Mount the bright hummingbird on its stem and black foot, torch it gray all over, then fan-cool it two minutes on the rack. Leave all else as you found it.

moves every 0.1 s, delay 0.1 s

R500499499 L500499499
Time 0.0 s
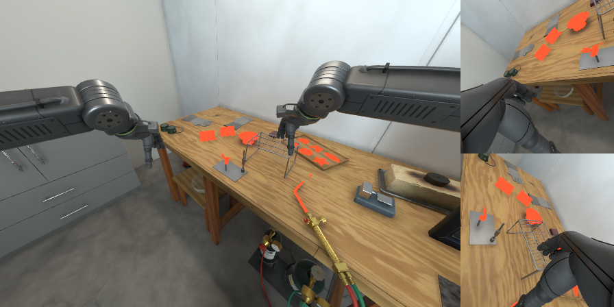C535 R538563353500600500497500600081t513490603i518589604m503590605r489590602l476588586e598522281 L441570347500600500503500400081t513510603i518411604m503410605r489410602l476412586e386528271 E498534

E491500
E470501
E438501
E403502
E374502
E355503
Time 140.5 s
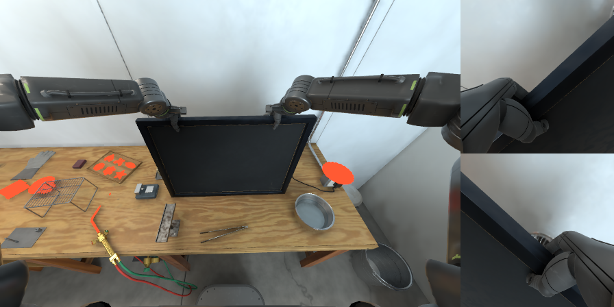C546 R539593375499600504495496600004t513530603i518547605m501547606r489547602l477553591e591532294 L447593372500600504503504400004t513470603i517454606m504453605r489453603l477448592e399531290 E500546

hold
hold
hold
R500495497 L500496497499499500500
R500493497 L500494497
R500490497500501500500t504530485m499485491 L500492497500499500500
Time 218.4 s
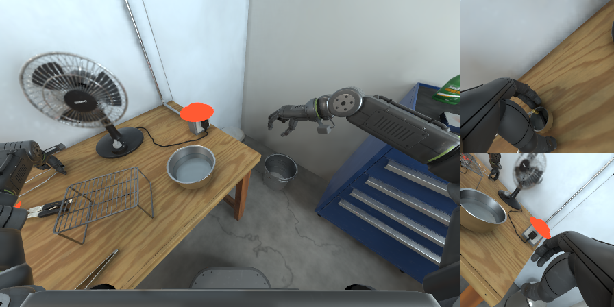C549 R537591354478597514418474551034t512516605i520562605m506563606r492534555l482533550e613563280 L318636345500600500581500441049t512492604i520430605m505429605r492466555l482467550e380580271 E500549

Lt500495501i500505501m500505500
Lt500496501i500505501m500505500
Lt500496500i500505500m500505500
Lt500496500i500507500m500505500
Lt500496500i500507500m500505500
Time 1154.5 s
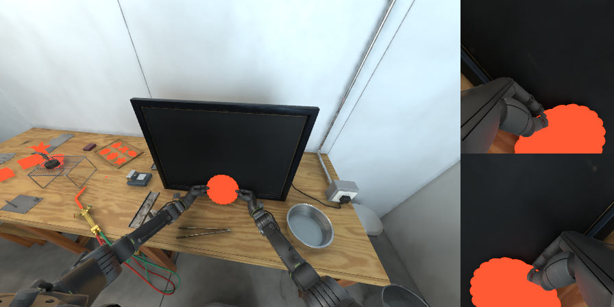C542 R506665364413497550546532583000t512534604i514544606m504543606r489542602l477540591e554629259 L467665369595497530528467410000t514466604i519455606m504457605r490458602l477461591e413621274 E509541

hold
hold
Li495515494l501500500
hold
Ri503486494m500497498l501500500
Lt500483493i493515493
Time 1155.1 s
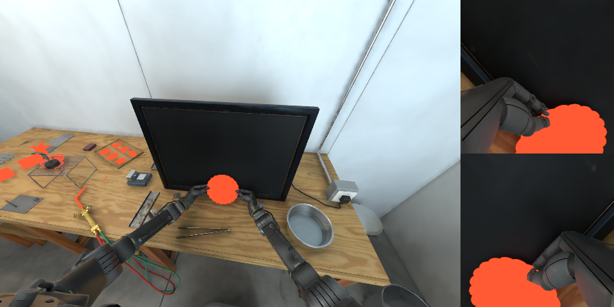C542 R506665364413497550546532583000t512534604i514544606m504543606r489542602l476540591e554629260 L467665369595497530527467410000t516467605i524456606m504458604r490459602l477461591e413621275 E509541

hold
hold
Rt499510496i499490496m500498499r501497499 Lt500488495i500509496m500501499
Rt499504499i499497499m500499500r500499500 Lt500496499i502504499m500501500r500501500
Rt500499500i500501500m500501500r500501500l500501500 Lt500501500i502500500m500499500r500499500l500499500
Rt500499500i500501500m500502500r500502500l500502500 Lt500502500i501499500r500499500
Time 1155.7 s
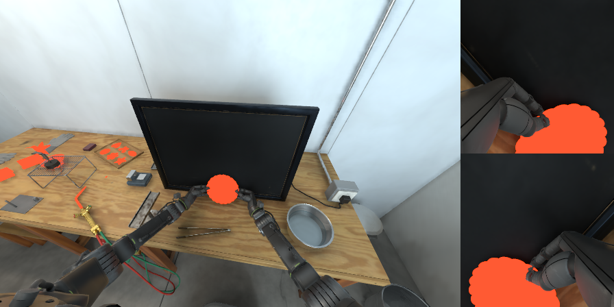C542 R506665364413497550546532583000t514533604i518545606m503544606r489542602l477540591e554629259 L467665369595497530528467410000t516468605i517455606m504457605r489458602l477460591e414621274 E509541

Rt500498500i500501500m500502500r500502500l500503500 Lt500502500i501498500m500498500r500498500l500498500
Rt500497500i500502500m500503500r500503500l500503500 Lt499503500i500498500m500497500r500497500l500498500
Rt499494500i500508500m500507500r500507500l499507500 Lt499506500i500493500m500494500r500493500l500494500
Rt499487500i500511499m500512500r500509499l499513501 Lt497513500i500488500m500489500r500486500l500483501
Rt499485500r500512500l499513501 Lt496514500m500490501r500489500l499487501
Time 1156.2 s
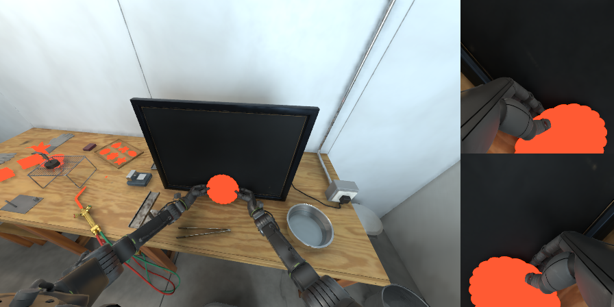C542 R506665364413497550546532583009t514529604i518551606m503549606r489548602l477546591e554629259 L468665369595497531528467410008t516472604i518450606m504452605r489452602l477455591e414621274 E509541

Rt499490500 Li500494499r500492500l500492500
Rt500499500l500506500 Lt499501500m499497500l500495500
Rt500503500 Lt500497500
Rl501502500
Rt500502500
Lt500499500
hold
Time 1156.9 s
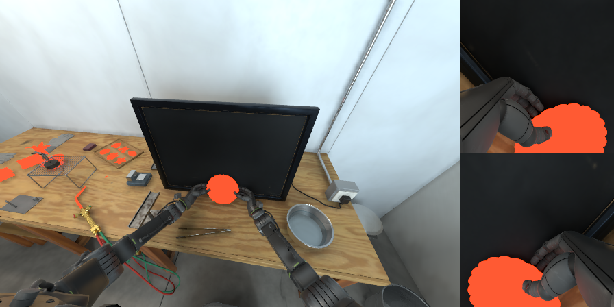C542 R506665364413497550546532582024t513521604i518558605m503558606r489558602l477560592e554629259 L468665369595497531528467410025t513479604i518442605m503443605r489442602l476441592e414621274 E509541

hold
L501499498
R500499498 L500498498
R500499497 L500498497
R500498497 L500498497
R501498497
R501498497 L501499497
hold
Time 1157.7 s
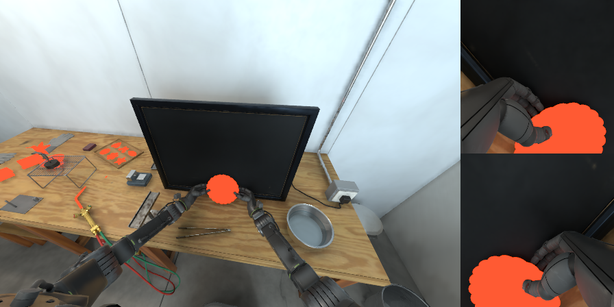C542 R506665364413497550547533582024t513521604i518558605m503558606r489558602l477560592e554629259 L468665368595497531528467410025t513479604i518442605m503443605r489442602l476441592e413621273 E509541

hold
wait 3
R502499499 L501498499
L502498499
hold
hold
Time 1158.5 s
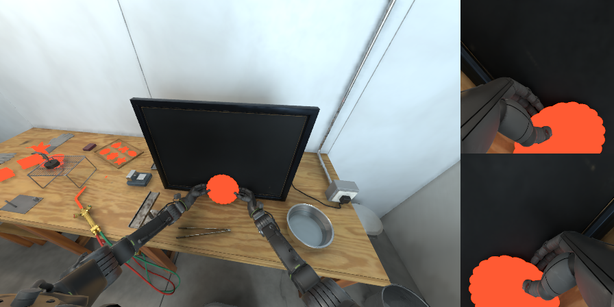C542 R506665363413497550546532582024t513521604i518558605m503558606r489558602l477560592e554629258 L468665368595497531528467410025t513479604i518442605m503443605r489442602l476441592e413622273 E509541

R501499499
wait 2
R502499499 L499498499
R504499499 L497498500
R507498499 L494497501
R510498498 L492496501
R511497498 L491495501
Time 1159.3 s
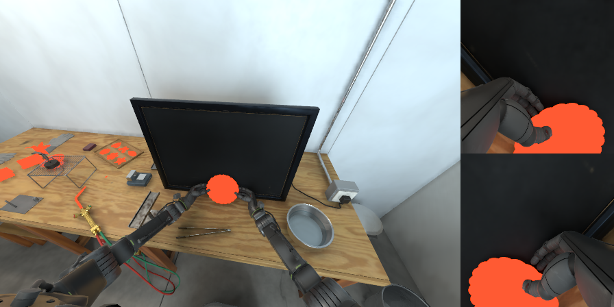C542 R507665363413497550546532582024t513521604i518558605m503558606r489558602l477560592e555629258 L467665368595497531528467410025t513479604i518442605m503443605r489442602l476441592e413621273 E509541

R512498498 L490495501
R512497498 L489495502
R512497498 L489495501
R510493495 L491492498
R507489492 L493488495
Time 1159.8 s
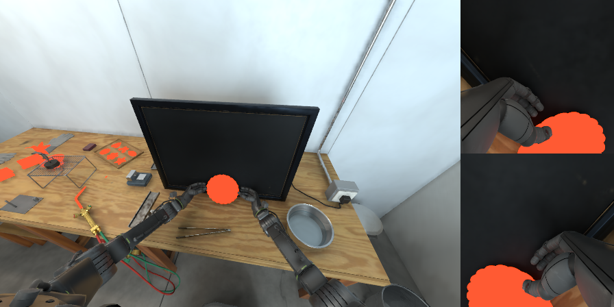C542 R511664363413497550546533582024t513521604i518558605m503558606r489558602l477560592e559629257 L463663369595497531528467410025t513479604i518442605m503443605r489442602l476441592e410620274 E509541

R505485488 L494484491
R503482486 L495481488
R502481484 L495480486
R502480484 L495479485
R502476482 L495476483
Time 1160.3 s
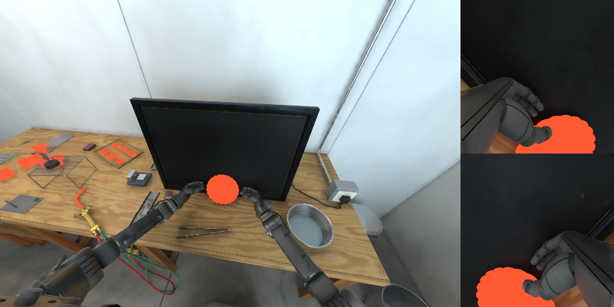C542 R513659359413498550547533582024t513521604i518558605m503558606r489558602l477560592e564630252 L461658366595497531528467410025t513479604i518442605m503443605r489442602l476441592e404618270 E509541

R503470479 L494471481
R503464475 L493464477
R503459472 L492459474
R503456471e524498477 L492456472
R503455471e524496479 L491454471
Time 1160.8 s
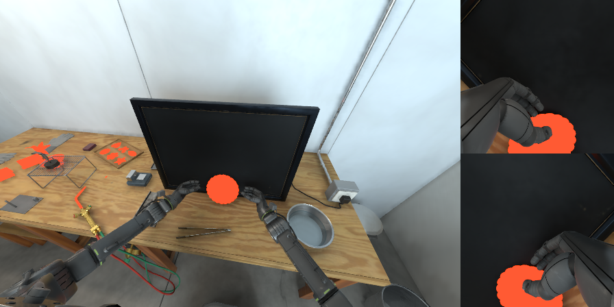C542 R514648352414498550547533582024t513521604i518558605m503558606r489558602l477560592e570632243 L458647359595497531528467410025t513479604i518442605m503443605r489442602l476441592e395613262 E509541

R503455471e523495480 L491454471
R503455470e520495481 L491454471
R503455470e518495482 L491454471
R503456471e517495483 L492455471
R503462475e514495487 L493460475
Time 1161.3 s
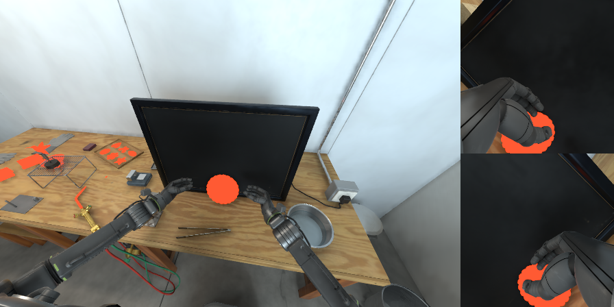C542 R515631341414498550547533582024t513521604i518558605m503558606r489558602l477560592e578630235 L454630349595497531528467410025t513479604i518442605m503443605r489442602l476441592e384605252 E509541

R503470479e511496490 L495468480
R502480487e507497494 L497479487
Re504498497
hold
hold
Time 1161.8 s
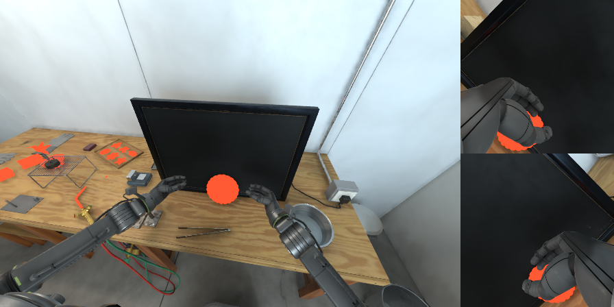C542 R516620334413498550547533582024t513521604i518558605m503558606r489558602l477560592e582629232 L452618342595497531528467410025t513479604i518442605m503443605r489442602l476441592e379598245 E509541

hold
R502497496t500497500i500503500m500503499r501503500l500503500 L499497497t500503500i500497500m500496500r500497500l500496500
R503494494t500492500i500508500m500509499r501508500l500509500 L497494495t500509500i500491500m500491500r500491500l501490500
R505490491t500487500i500513500m500514500r500512500l500513500 L493490492t500514500i500486500m500486500r500486500l500486500
R507487489t500484500i500516500m500516500r500514500l500515498 L491487490t500517500i500484500m500484500r500484500l501487499
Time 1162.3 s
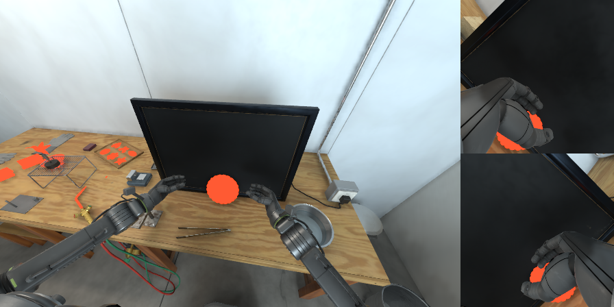C542 R516619333413497550546533582035t513516604i518563605m503563605r490564602l477566592e583628231 L451617341595497530528467410036t513485605i518436605m503436605r489436602l477433593e379597245 E509541

R508485487t500482500i500517500m500517500r500516500l500514496 L489485489t500518500i500483500m500483500r500483500l500488497
R509484486t500482499i500515500m500517500r500516500l499513495 L489484488t500517499i500484499m500483500r500483500l500488495
R509484486499499499500t500487498i500510499m500513500r500514500l499510495 L489484488t500512498i500489499m500488500l500491496
R509484486i500507499l500505497 L490484489i500494499r500494499l500493497
R507485488l500502499 L491486490l500496498
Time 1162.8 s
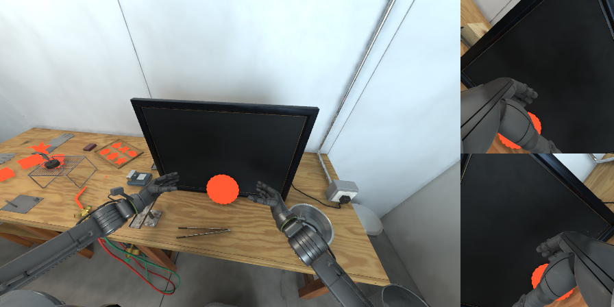C542 R519613328413498550546533582081t513491603i518586605m503589605r490589603l477586587e588626228 L447611337595497530528467410081t512510603i518411604m503411605r489411602l477415587e375590240 E509541

R506488490500500500500t500499500 L493488492
hold
hold
hold
R501499498
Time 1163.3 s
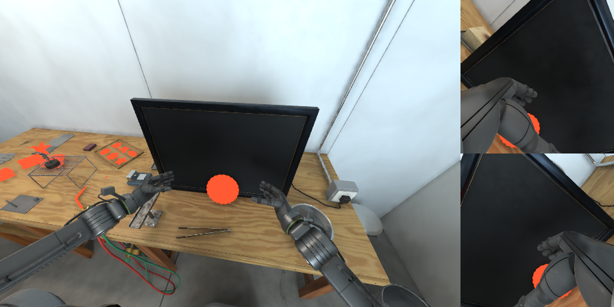C542 R521610326413499550546533582081t513490603i518589604m503590605r490590603l476588586e590625227 L445608335595497530528467410081t512511603i518411604m503411605r489410602l477412586e374586238 E509541

L500499498
hold
hold
hold
L501499499
hold
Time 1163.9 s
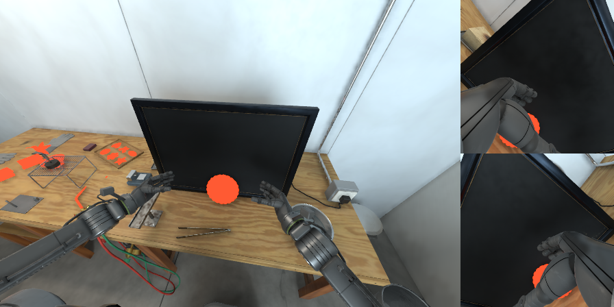C542 R521610326413498550546533582081t513490603i518589604m503590605r490590603l476588586e590625227 L444608335595497530528467410081t512511603i518411604m503411605r489410602l477412586e374586238 E509541

hold
hold
hold
hold
hold
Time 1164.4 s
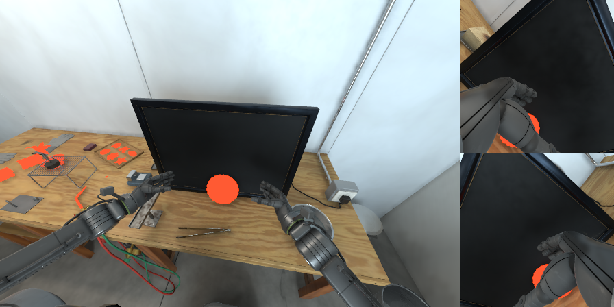C542 R521610326413498550546533582081t513490603i518589604m503590605r490590603l476588586e590625227 L445608335595497530528467410081t512511603i518411604m503411605r489410602l477412586e374586238 E509541

hold
hold
hold
hold
hold
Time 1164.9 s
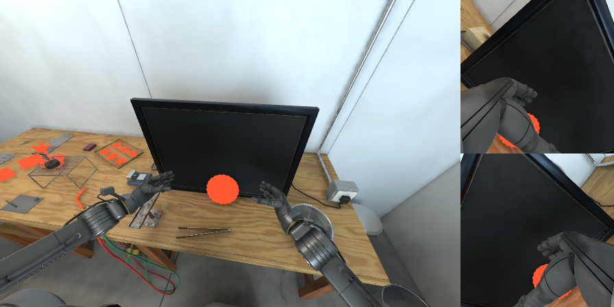C542 R521610326413498550546533582081t513490603i518589604m503590605r490590603l476588586e590625227 L445608335595497530528467410081t512511603i518411604m503411605r489410602l477412586e374586238 E509541

hold
hold
hold
hold
hold
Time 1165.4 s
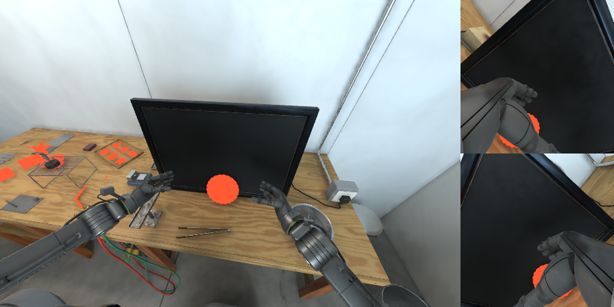C542 R521610326413498550546533582081t513490603i518589604m503590605r490590603l476588586e590625227 L445608335595497530528467410081t512511603i518411604m503411605r489410602l477412586e374586238 E509541

hold
hold
hold
hold
hold
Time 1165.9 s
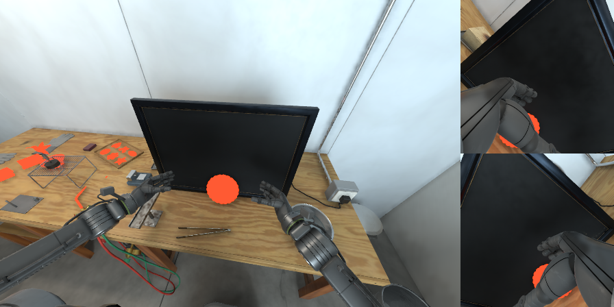C542 R521610326413498550546533582081t513490603i518589604m503590605r490590603l476588586e590625227 L445608335595497530528467410081t512511603i518411604m503411605r489410602l477412586e374586238 E509541

done
